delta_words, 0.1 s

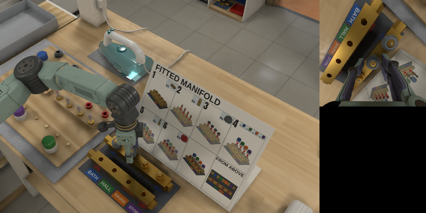R -106 917 591, 0 100 0, 6 0 100, 45. Base. Camera 981, -1 76 65, 100 1 0

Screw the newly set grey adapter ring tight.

R up 1 ccw 6 B500500500
